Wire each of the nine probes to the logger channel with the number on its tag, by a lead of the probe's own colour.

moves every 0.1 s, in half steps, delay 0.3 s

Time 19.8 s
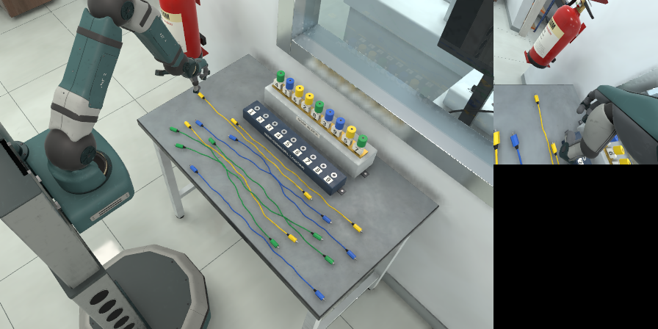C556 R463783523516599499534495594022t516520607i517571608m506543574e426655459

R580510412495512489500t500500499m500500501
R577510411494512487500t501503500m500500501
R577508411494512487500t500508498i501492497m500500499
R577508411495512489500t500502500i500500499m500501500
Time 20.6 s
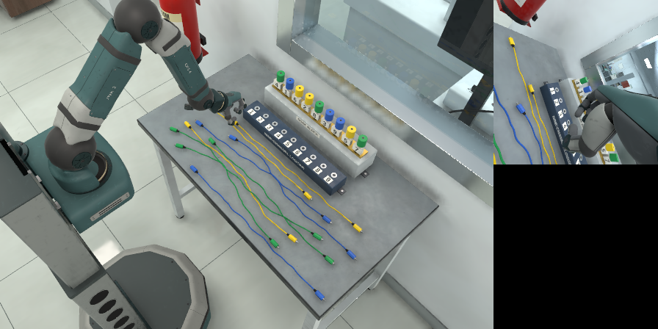C556 R494787487531594490549494587008t517530605i518562606m506543573e443656445

R575518412493514490500
R575520412492514493500
R574524410492514493500
R572526411492514493500
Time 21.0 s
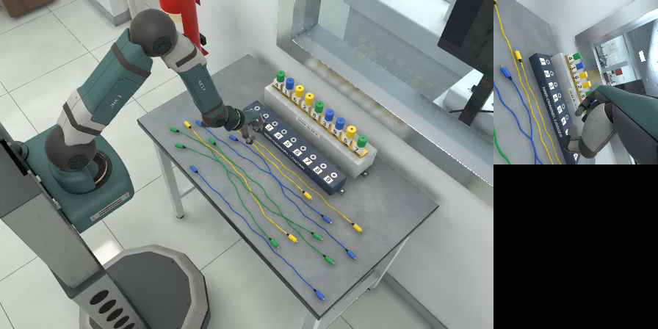C556 R508789471536592483555494583011t517528606i518565607m506544574e452659438

R573530413492514493500
R572532416493512495500
R570536415493512495500
R570538415494512496500
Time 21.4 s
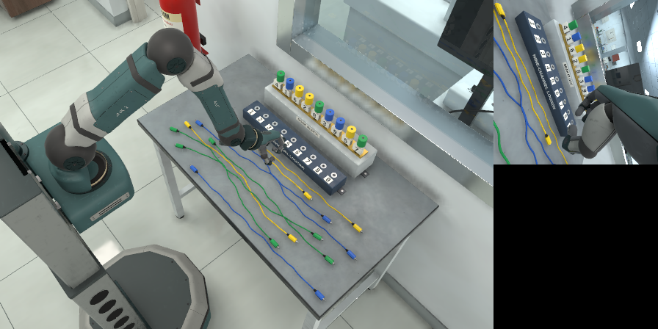C556 R526795450539588473564495577011t517528606i518565607m506544574e461665430

R571540417494512496500
R570540419496512495500
R569540418496512495500
R569540418494510496500
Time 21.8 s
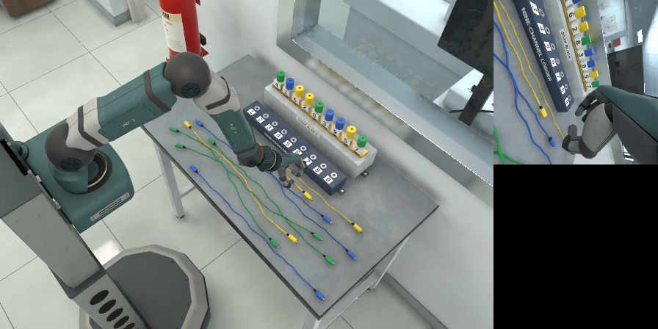C556 R541802433539585465571497571011t517528606i518565607m506544574e469675421

R569542418494510496500
R570540419494510496500
R570540419494508496500
R570540419494508496500
